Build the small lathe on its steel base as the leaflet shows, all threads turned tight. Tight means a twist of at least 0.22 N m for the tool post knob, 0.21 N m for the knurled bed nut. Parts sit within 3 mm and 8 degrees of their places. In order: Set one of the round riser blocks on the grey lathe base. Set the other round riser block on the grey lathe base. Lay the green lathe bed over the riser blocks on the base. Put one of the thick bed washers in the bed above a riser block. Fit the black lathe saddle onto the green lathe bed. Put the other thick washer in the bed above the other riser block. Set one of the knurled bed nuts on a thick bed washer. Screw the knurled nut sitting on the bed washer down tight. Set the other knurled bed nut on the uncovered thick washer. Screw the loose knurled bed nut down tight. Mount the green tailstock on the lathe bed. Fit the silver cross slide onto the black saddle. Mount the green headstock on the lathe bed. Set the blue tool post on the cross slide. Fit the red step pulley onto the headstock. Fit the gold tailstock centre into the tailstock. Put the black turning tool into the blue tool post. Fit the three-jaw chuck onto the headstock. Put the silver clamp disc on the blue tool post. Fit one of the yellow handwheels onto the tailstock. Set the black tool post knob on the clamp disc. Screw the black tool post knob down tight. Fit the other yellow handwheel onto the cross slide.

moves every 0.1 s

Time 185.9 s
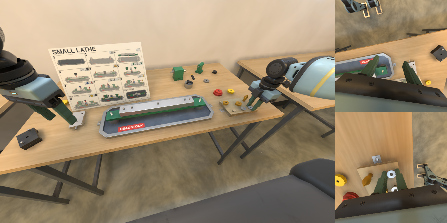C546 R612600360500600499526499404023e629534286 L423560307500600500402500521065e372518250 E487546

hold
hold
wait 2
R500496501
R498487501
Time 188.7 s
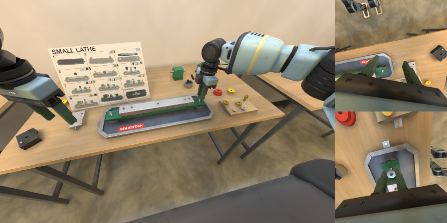C546 R543587366500600500521500402023e596525310 L423559306500600500402500521065e371517250 E487546

R502507500
R502509500
R500509501
R500509501
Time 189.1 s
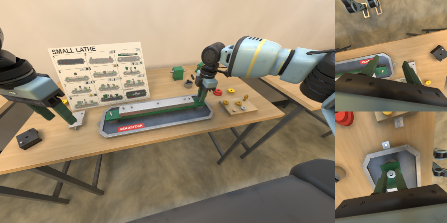C546 R543590367500600500521500402023e596526310 L422559306500600500402500521065e371517250 E487546

R500510500
R500507500
R500505500
hold
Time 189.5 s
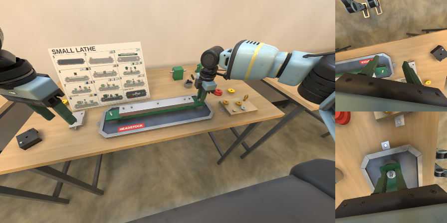C546 R543593367500600500521500402023e596528311 L422559306500600500402500521065e371517250 E487546

R500501500
hold
hold
R500501500500500500514
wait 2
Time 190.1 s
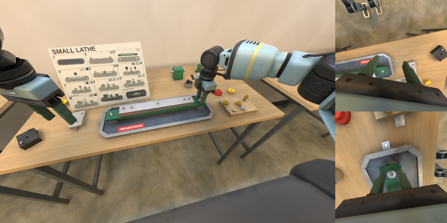C546 R543593367500600500521500402036e596528311 L423560306500600500402500521065e372517250 E487546

hold
R500497499 L496502501500501500500
R500489499 L487505502500503500500
R501478494500498500500e505487496 L474509504500505500500
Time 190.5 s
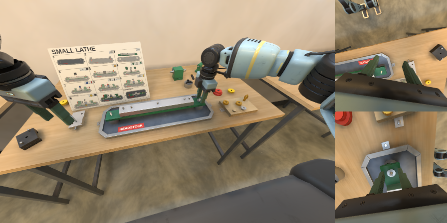C546 R543590366500600500522500402037e596527310 L419561307500600500403500524065e370518249 E487546

R503471484500494500500e513483491 L461513506500507500500
R506467474500489500500e520482487 L453516507500509500500
R509466465500485500500 L450518508501509501500
R510467460500483500500 L450518508501509501500
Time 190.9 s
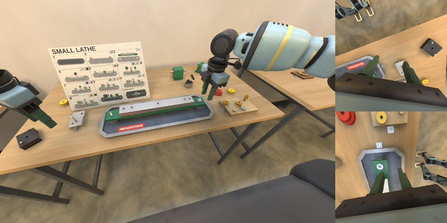C546 R546576354500600500539500408037e604520305 L399568310500600500407500536065e366524242 E487546

R510467458500483500500 L450517508500509501500
R509470459500483499500 L451518508500509500500e494508491
R508472463500485499500 L451518508500510500500e496505493
R506477471499488500500 L451518508500510501500e498504496
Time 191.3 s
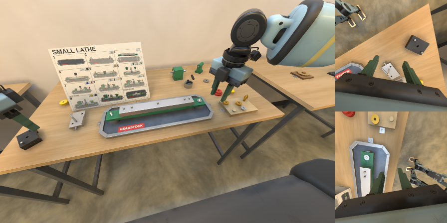C546 R549565340500600501557501418037e614516297 L380575313501600500412501548065e364528239 E487546

R505485481499492500500 L450519508501509501500
R503492490499495500500 L452520509501509501500
R501497496 L454523508500509501500
L464523507500507500500
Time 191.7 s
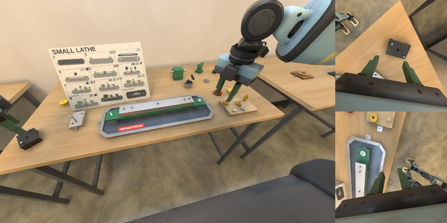C546 R550560334500600500564500423037e617515295 L358585317500600500420500560065e364531240 E487546

L477522505501504500500
L489516503501503501533
L496508501
L499503500
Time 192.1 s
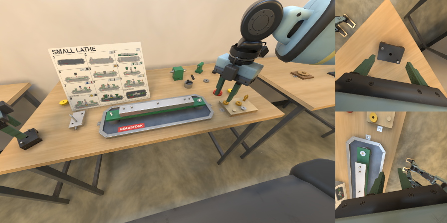C546 R550560334500600500564500423037e617515295 L353591318500600500422500563092e364534241 E487546

L500501500
hold
hold
L500506497
L499513494500501500500
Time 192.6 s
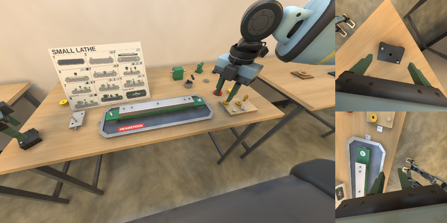C546 R550560334500600500564500423037e617515295 L353592317500600501422499563098e364534241 E487546

L499522495
L499527498
L500525500
L500518500e500503501
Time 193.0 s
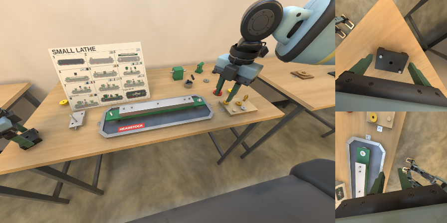C546 R550560334500600500564500423037e617515295 L353601316500600500423500564098e364538240 E487546

L500510500
L500504500
hold
hold
